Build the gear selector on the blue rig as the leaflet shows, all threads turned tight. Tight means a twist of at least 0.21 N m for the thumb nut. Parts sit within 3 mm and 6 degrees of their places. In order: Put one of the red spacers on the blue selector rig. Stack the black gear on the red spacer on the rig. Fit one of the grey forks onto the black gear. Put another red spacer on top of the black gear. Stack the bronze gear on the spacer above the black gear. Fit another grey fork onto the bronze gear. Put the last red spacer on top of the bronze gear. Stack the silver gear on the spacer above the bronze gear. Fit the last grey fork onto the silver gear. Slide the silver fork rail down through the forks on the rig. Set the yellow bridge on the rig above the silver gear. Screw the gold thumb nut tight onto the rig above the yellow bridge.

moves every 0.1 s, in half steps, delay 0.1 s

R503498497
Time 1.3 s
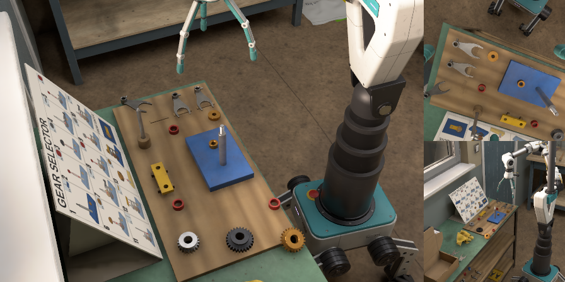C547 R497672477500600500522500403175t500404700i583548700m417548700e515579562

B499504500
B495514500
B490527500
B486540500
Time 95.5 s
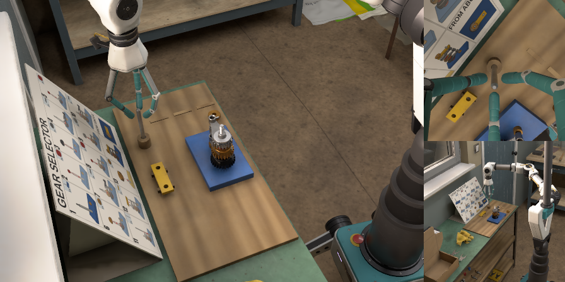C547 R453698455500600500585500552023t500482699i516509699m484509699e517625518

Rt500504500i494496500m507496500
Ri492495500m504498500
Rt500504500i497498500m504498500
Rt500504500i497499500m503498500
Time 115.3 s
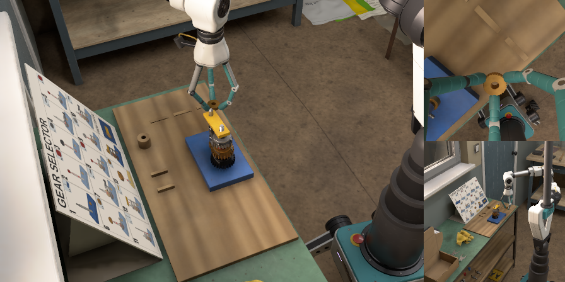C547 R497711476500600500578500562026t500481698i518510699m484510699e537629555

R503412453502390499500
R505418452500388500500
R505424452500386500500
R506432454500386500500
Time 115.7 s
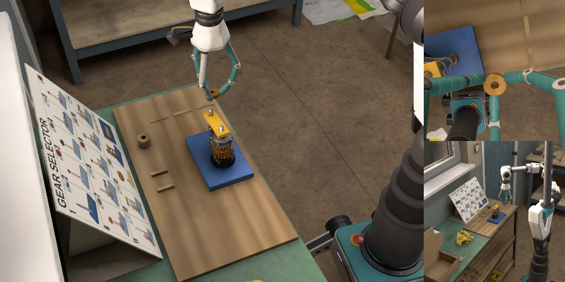C547 R497696469500600500527500596026t500481698i518510699m484510699e534623549

R505442452500386500500e482482466
R505450452500386500500e483484467
R507456452500386500500e482488466
R506462454500386500500e482492466
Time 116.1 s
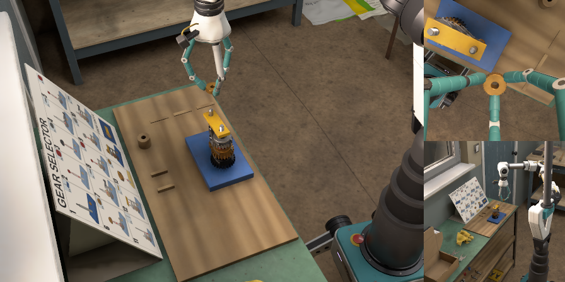C547 R497685461500600500459500591026t500481698i518510699m484510699e530620542

R507470452500386500500e481496464
R507478455500386500500e482502468
R506484454499386498500e480506467
R506490454499386498500e482506468
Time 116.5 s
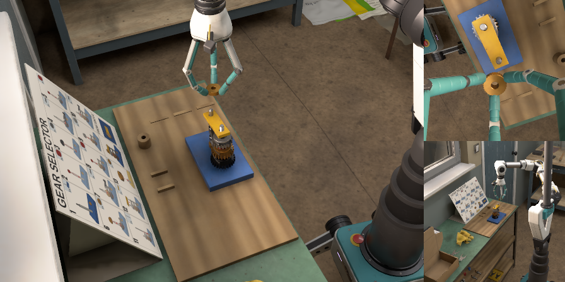C547 R498680453500600500410500545026t500481698i518510699m484510699e526618536

R507496452500386500500
R509500454500386500500
R509504454500386500500
R507508458500392500500
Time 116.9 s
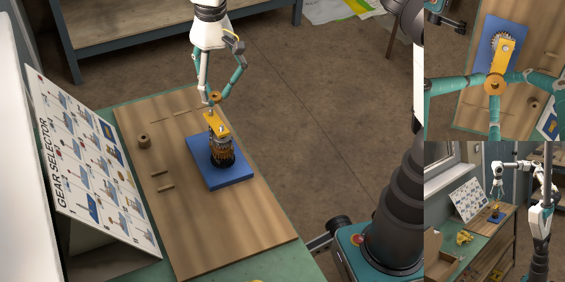C547 R498679446501600500401501486026t500481698i518510699m484510699e523619529

R507510461498404501500e486516473
R506508469498428501500e491510479
R506502482500458500500
R504500492500484500500
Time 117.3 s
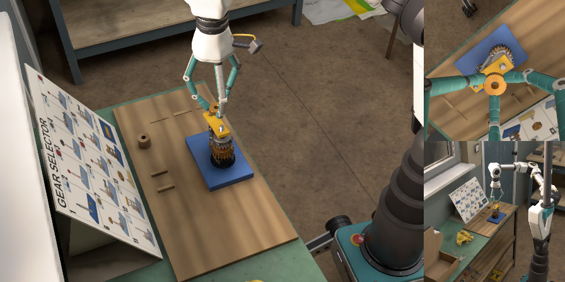C547 R499681438500600500432500427026t500481698i518510699m484510699e520622523

hold
hold
hold
R508500494
R511504488
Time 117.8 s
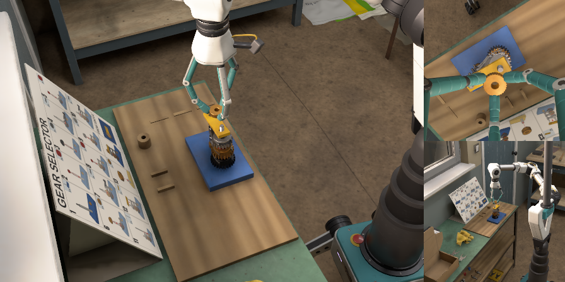C547 R499681437501600500437500422026t500481698i518510699m484510699e520622522

R516510484
R514514486498500501500i485491494
R512520490
R508522494
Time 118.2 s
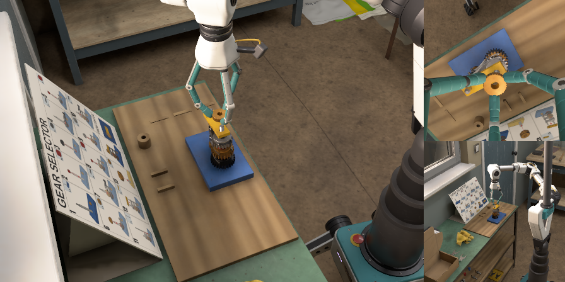C547 R501683435500600500437500422026t500481698i518510699m484510699e519622521

R505522496
R503518497
R503516497
R503514500
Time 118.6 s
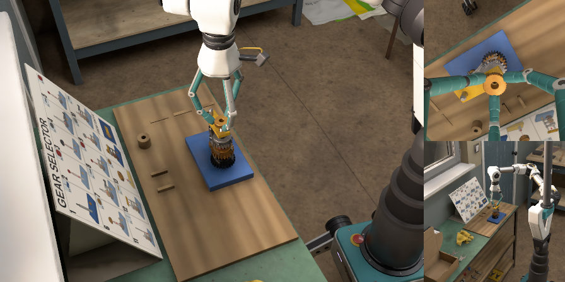C547 R502687435500600499437500422026t500481698i517510699m484509699e519624521

R502510499
hold
hold
hold
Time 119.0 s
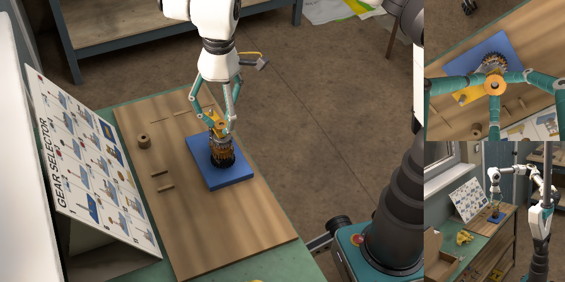C547 R502689435500600499437500422026t500481698i518510699m484509699e518626522

R503498497500548500500
R503498497500594500500e504488505
R504498499500630500500
R503498497500640500500
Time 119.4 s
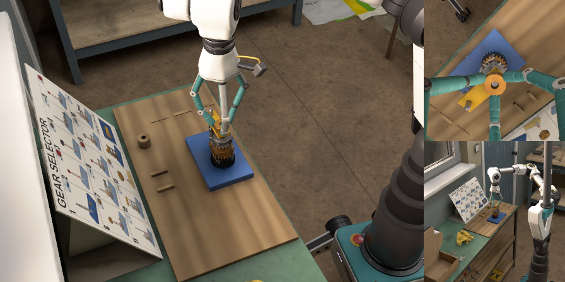C547 R502689435500600499421500439026t500481698i518509699m484510699e518625522

R502498499502642499500e504486505
R502498499499642498500
R502498499500642500500t500510498i484493495m514490495e505484503
R503498497500642500500
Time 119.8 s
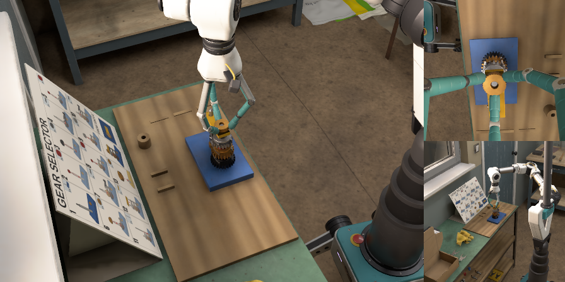C547 R502689435500600500404500529026t500480699i518509699m484509699e519622521

R503498497500642500500e507480502
R503498497500642500500
R502498499500642500500
R502498499500642500500e508478504
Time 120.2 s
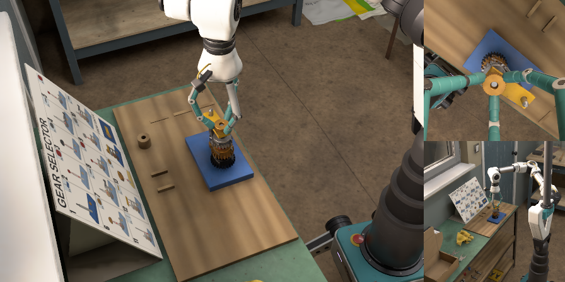C547 R502689435500600500459500591026t500480699i517509699m484509699e520618521

R502498499500644500500
R502498499500644500500
R502500499500642500500
R502498499500642500500e508478501
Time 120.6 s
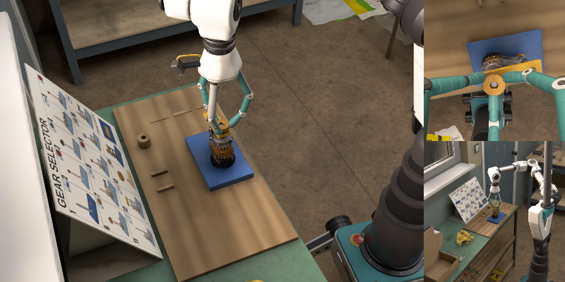C547 R502689435500600500533500594026t500480699i517509699m483509699e521614521

R502498499500642500500
R502498499500642500500i487493495m516491494
R502500499500642500500e510476500
R503498500502642499500
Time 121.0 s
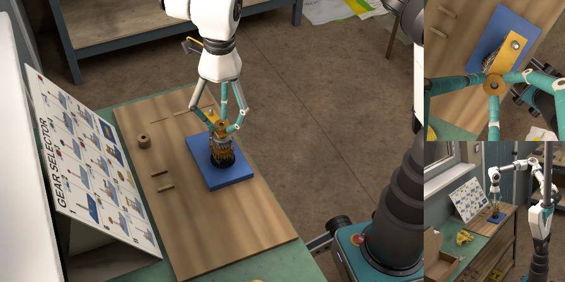C547 R502689434500600499596500527026t500481699i517510699m483509699e523610521

R503498500502642499500
R503498500502642499500e512472495
R503498500500642500500
R503498500500642500500
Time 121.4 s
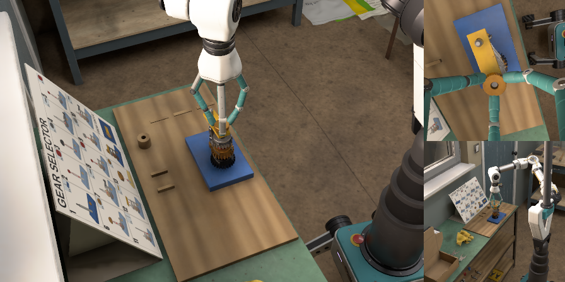C547 R502689434500600500589500454026t500481699i517510699m483509699e525605520

R503498500500642500500e513470494
R503498500500636500500
R503498500500596500500
hold
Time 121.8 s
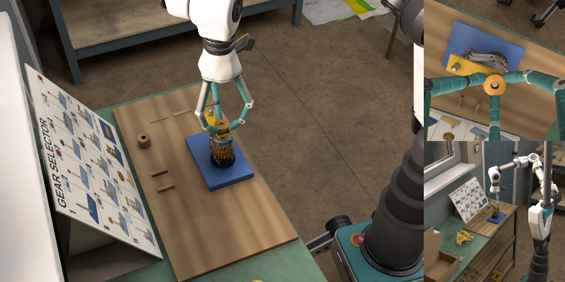C547 R502689434500600500515500401026t500481699i518510699m484510699e527600518

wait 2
Ri485492495m514489494
Rt500507498i489494497m511492496
Rt500502499i496498499m504497499
Rt500499500i501500500m500501500
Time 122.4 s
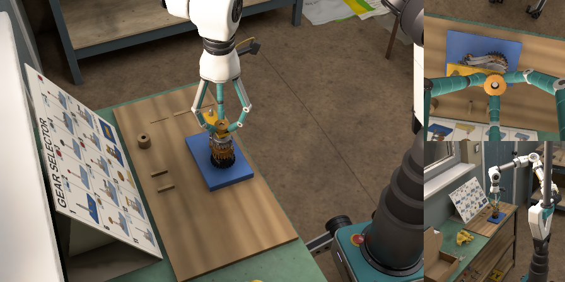C547 R502689435500600500503500400027t500481699i518510699m483510699e528598518

Rt500499500i501501500m499501500
Rt500498500i501501500m499501500
Rt500497500i502501500m498500500
R503498497500502500500t500497500i502501500m497501500
Rm498501500
R503498497500494500500t500498500m498501500
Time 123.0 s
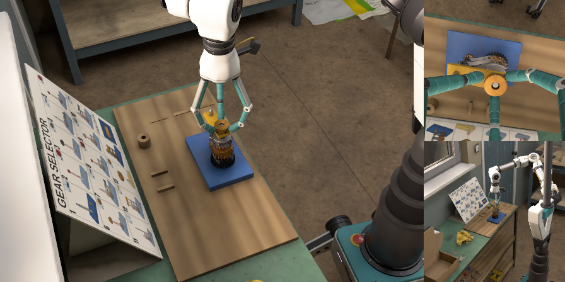C547 R502690435500600500503500400034t500477699i521512699m481512700e528598518

R503498497500454500500
R503498497500408500500m499500500
R503498497500376500500e488528507
R503498497501364502500
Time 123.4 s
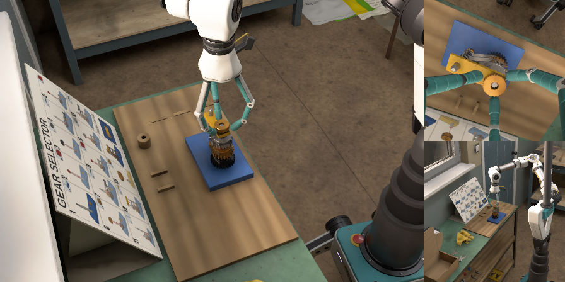C547 R502689435500600499525499403037t500475699i522512699m479513700e527600519

R505496496501362502500
R505496496501360502500
R504496499500360500500
R503498500500362500500e489530509
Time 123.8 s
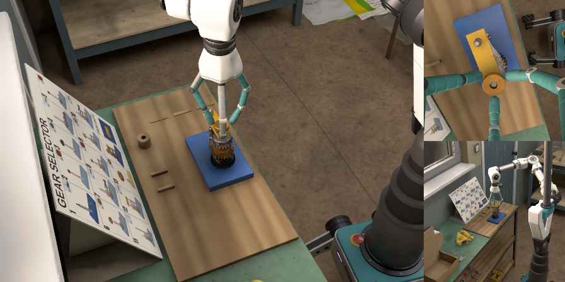C547 R502689434500600500593500463037t500475699i522512699m479513700e525605519

R502498499500362500500
R503498497501362502500
R503498497500360500500
R503498497500360500500e492524506
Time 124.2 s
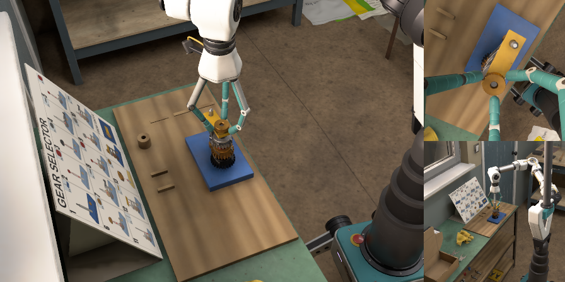C547 R502689434500600500590500544037t500475699i522512699m479513700e523610520

R502498499500362500500
R503496497500362500500
R504498499500362500500
R502498499500362500500e493526504
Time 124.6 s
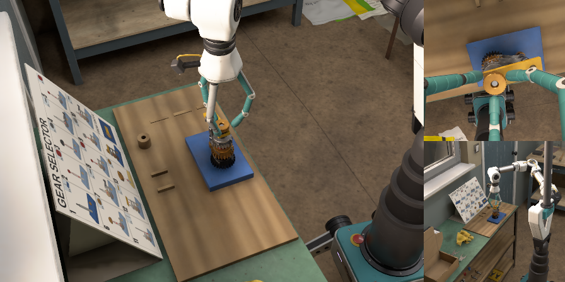C547 R502689434500600500537500593037t500475699i522512699m479513700e521614521

R503498500500362500500
R502498499498360501500e497518505
R502498499500360500500
R502498499500360500500
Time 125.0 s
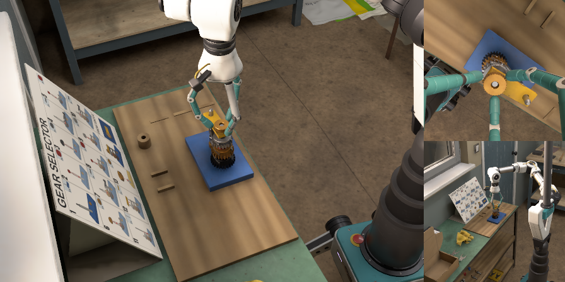C547 R502689434500600500446500584037t500475699i522512699m479513700e520618521

R503498497500362500500
R503498497500362500500e494522505
R504498499500362500500
R503496497500360500500e498516504
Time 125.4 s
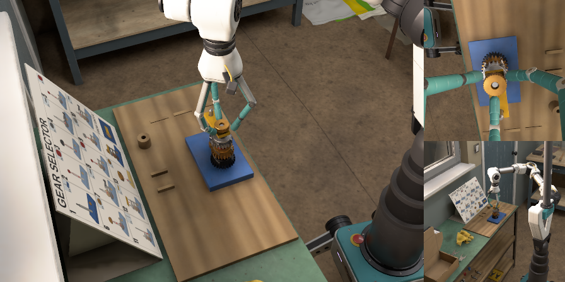C547 R502689434500600500401500517037t500475699i522512699m479513700e519622521

R503498497500360500500
R502498499500368500500t500502501i498499501m503498500
R502500499500408500500t500504501i496498501m505497500
Rt500504500i496498500
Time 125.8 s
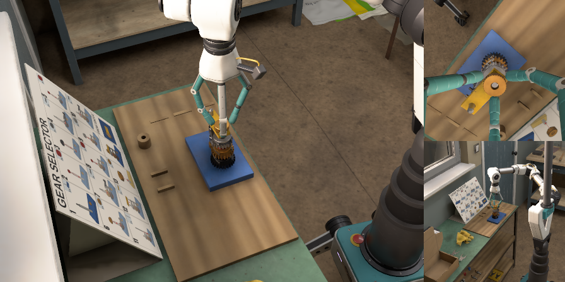C547 R502689434500600500420500439034t500476700i521512700m480512700e518625521

Ri497498499m503498499
R504496499501504502500t500506498i493496497m508496497
R504498499501546502500t500507497i491494496m510495496e504488505
R504498499500592500500t500509497i489494496m512494496
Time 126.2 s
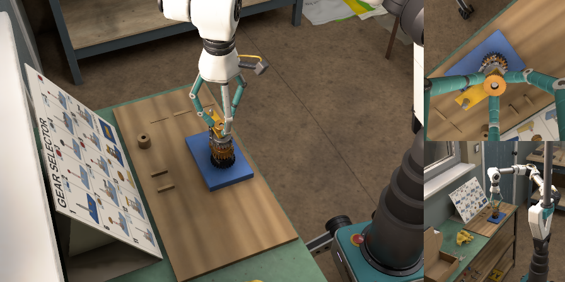C547 R502689435500600500426500432028t500480699i518510699m482510699e518626521

R503496497500628500500m511493496
R503496497500640500500t500507499i488495497m510492497
R503496497500642500500e506484501
R503496497500642500500
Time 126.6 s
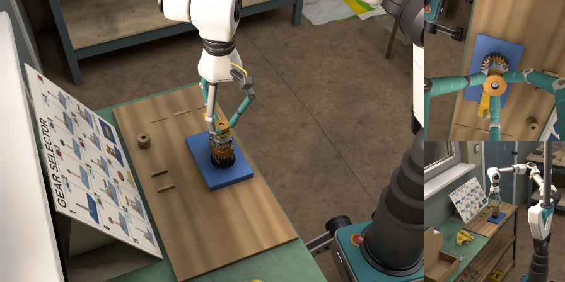C547 R502690435500600500400500499027t500481699i518509699m483510699e519623521

R504496499500642500500
R503498497500642500500e507482505
R503498497500642500500t500506498i488496497m509492497
R503496497501642502500i488497497
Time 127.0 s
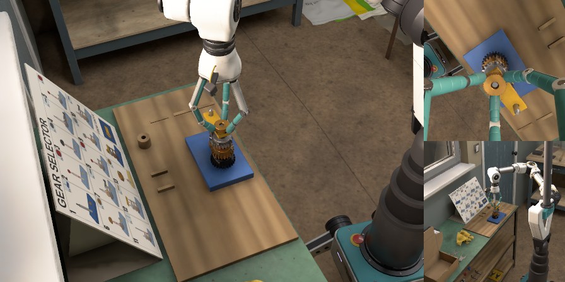C547 R502690434501600500434500575027t500481699i518509699m483510699e520620521

R504496499501644502500i489497497m508493497
R503498500500644500500e507482502
R503498500500642500500
R504496499500642500500t500507498i488496496m509493496
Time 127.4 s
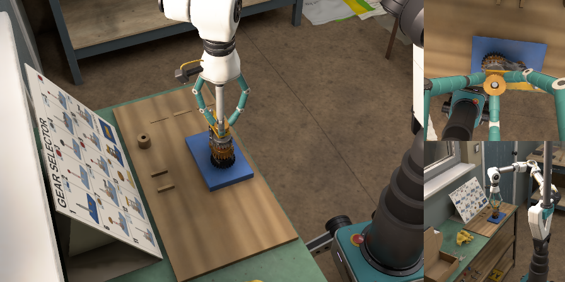C547 R502690434500600500514500599027t500481699i518510699m483510699e521616521

R504498499500642500500i489497497m509493497e508478501
R504498499501642502500t500509497i486496496m511492496
R504496499501642502500t500508498i488497497m510493497
R504496499500642500500e510476500
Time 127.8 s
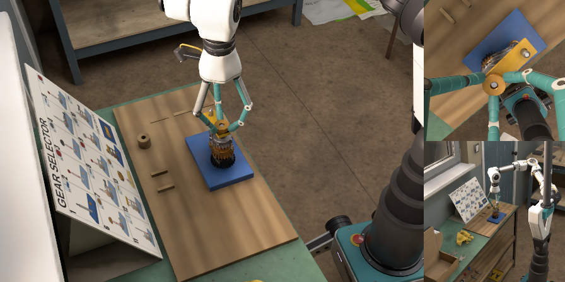C547 R502690434500600500578500563027t500480699i517510699m483509699e522612521

R503498497500642500500t500510497i487496496m512493496
R504496499500642500500t500508498i489497497m511494497
R504498499500642500500m511494496
R504498499500642500500t500509497i488496496m512493495e513472500
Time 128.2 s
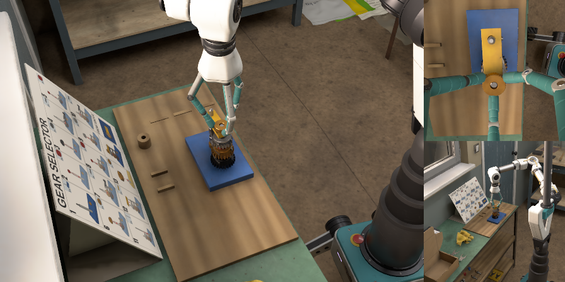C547 R502690434500600500596500472027t500480699i517510699m482509700e524607520

R504498499500642500500t500508498i490496497m511494496
R503496497500644500500t500509498i489496497m512493496
R503496497500644500500t500510497i487495496m514492495
R503496497500634500500t500511497i486494495m516491494e514470491
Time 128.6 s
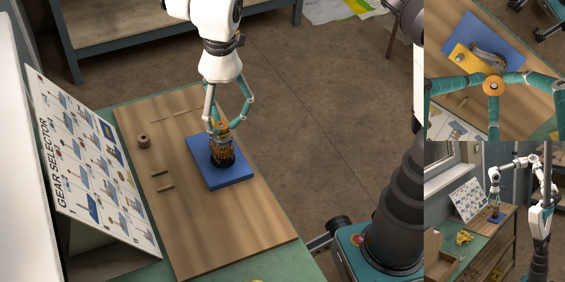C547 R502690434500600500541500409026t500480699i517510699m482509699e526602519

R504496499500594500500
R503496497500548500500t500507498i490496497m512493496
R503496497500516500500
Rt500508497i488495496m514492495
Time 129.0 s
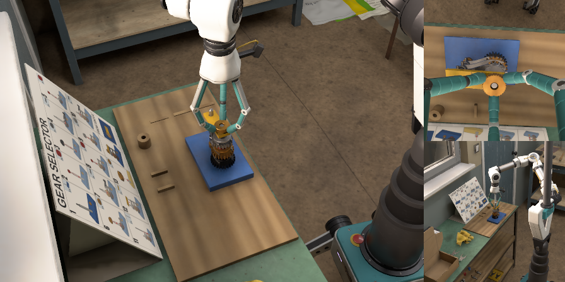C547 R502690434500600500490500400026t500481699i516510699m482509699e528598517

Rt500509497i487494496
Rt500507498i490496497m511494496
Rt500502500i497499499m504498499
Rt500499500i501500500m499500500
Rt500499500i501501500m499501500
Rt500498500i502501500m499501500
R503498500t500498500i502502500m498501500
Rt500497500i502502500m498501500
Rt500499500i502501500m498501500
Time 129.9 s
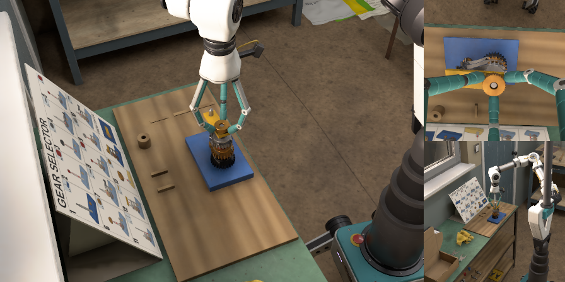C547 R502690434500600500490500401031t500478699i519511699m480510700e528597517

R502498499500492500500t500499500i502501500m499501500
R503498497500452500500t500499500
R503498497500406500500i501500500m500501500
R502498499500374500500
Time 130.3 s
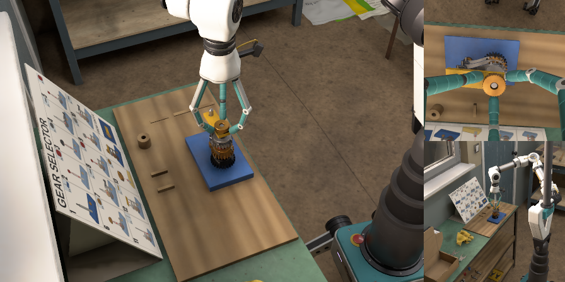C547 R502690434500600500498500400037t500476699i521513699m478512700e528598518

R502498499500362500500e488530510
R502498499501360502500
R504498499501358502500
R504498499500358500500
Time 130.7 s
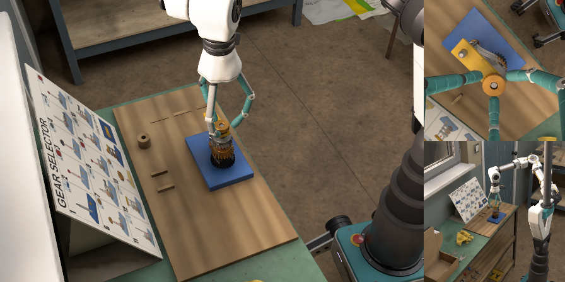C547 R502690434500600500569500428037t500475699i522513699m478512700e525603519

R503498497500358500500
R502498499500358500500e489530509
R503498497500358500500
R503498497500358500500
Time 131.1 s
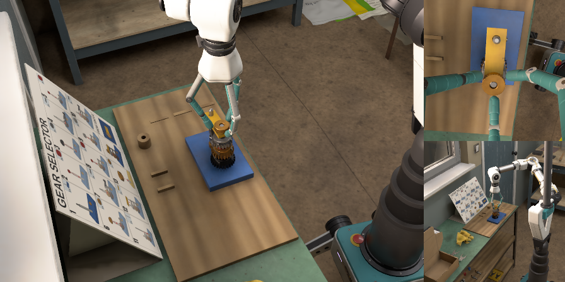C547 R502690435500600500600500505037t500475699i522513699m478512700e523609520

R503498497500358500500
R502498499500358500500e493524504
R502496499500358500500
R502496499498358501500
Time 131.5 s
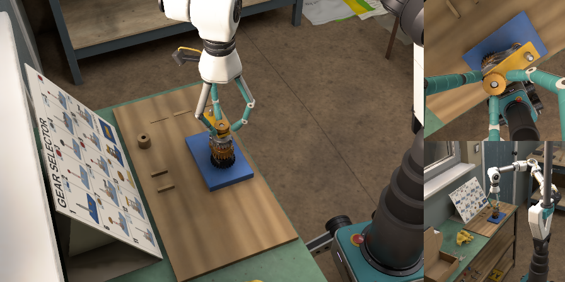C547 R502690434501600500561499579037t500475699i522513699m478512700e521614521

R502498499498358501500
R504498499500358500500e494524505
R504498499500358500500
R503498497500358500500e497516505
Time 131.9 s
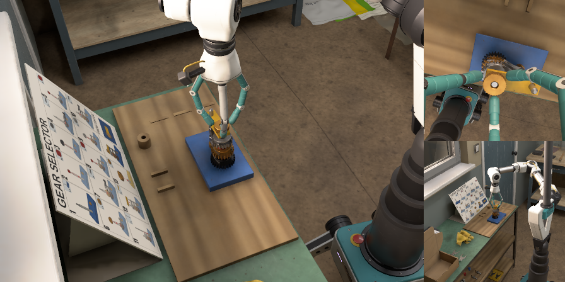C547 R502690434500600500491500600037t500475699i522513699m478512700e520618521

R502498499500358500500
R502498499500358500500
R503498497500356500500
R503498497500356500500e494518502
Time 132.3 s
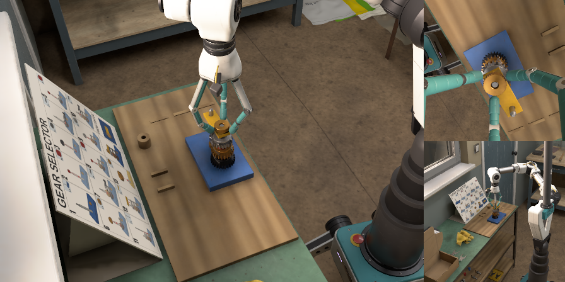C547 R502690434500600500413500549037t500475699i522513699m478512700e519621521

R502498499500358500500
R503498500500358500500
R504498499500366500500t500502500i498499500m503498500
R502498499500406500500t500504500i496498500m505497500
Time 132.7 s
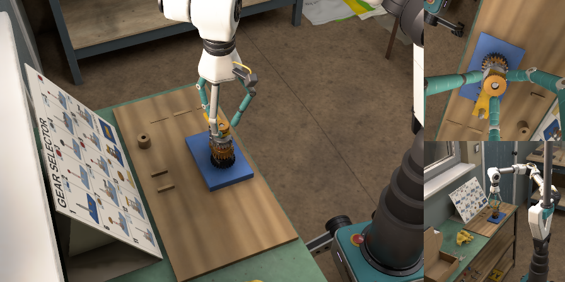C547 R502690434500600500406500465037t500475699i522513699m478512700e519624521

R503498497500452500500
Rt500504501i496498500m501500500
Rt500501500i497498499m505498499
Rt500505498i492495497m510495496
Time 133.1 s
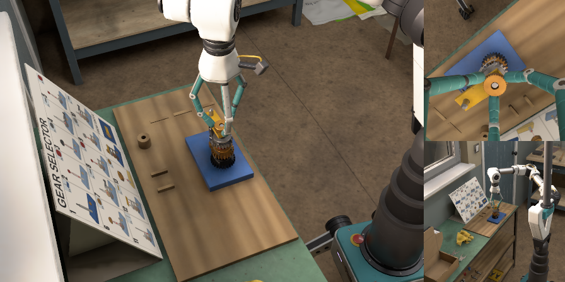C547 R502690435501600500428500430030t500479699i518511700m481510700e518626521

R503498497501508502500t500506497i491494496m512494495
R503498497501548502500m511494496e504490505
R503496497500592500500i491495497
R504496499500626500500
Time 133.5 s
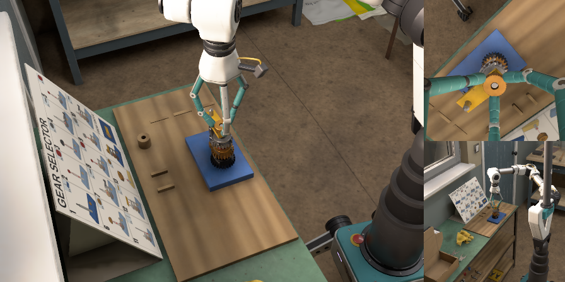C547 R502690434500600500419500442027t500480698i518509699m483510699e518625521

R504496499500638500500i489496497m511493497e506484508
R504496499500642500500t500506499
R503496497500642500500m511492496
R503498497500642500500t500507498i487495496m512491496
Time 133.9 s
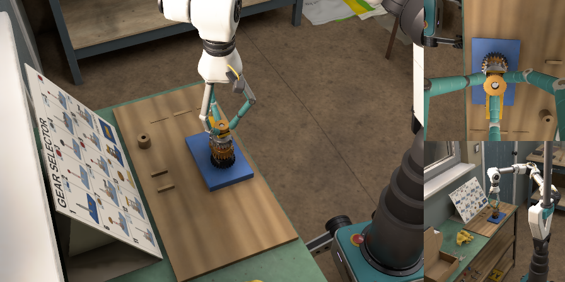C547 R502690434500600500400500509027t500481698i518510699m483510699e519622521

R503498497500642500500i487494496e507482505
R504496499501642502500
R504496499501644502500i486494496m513491495
R504496499500644500500t500508498
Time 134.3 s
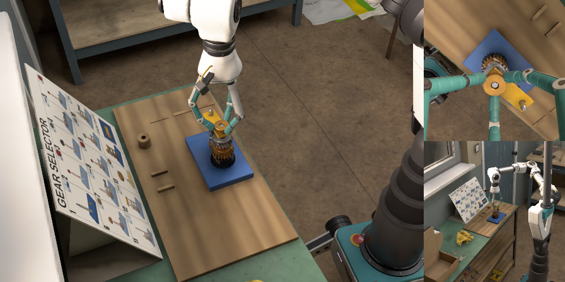C547 R502690434500600500451500587026t500481698i518510699m483510699e520619521

R504498499500642500500e507480502
R503498500500642500500i484493495m513491495
R504496499501642502500t500509497i484494495
R504498499500642500500
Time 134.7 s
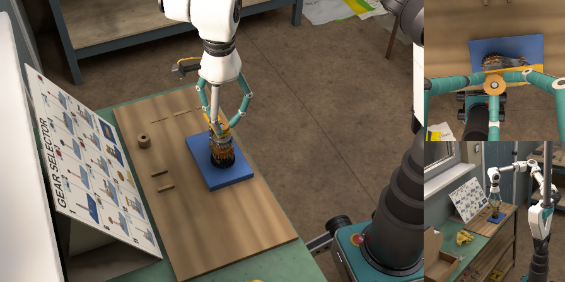C547 R502690434500600500534500594026t500480699i517509699m483509699e521615521

R503498497500642500500e508478501
R503496497500642500500
R504496499500642500500
R504496499500642500500e510476500
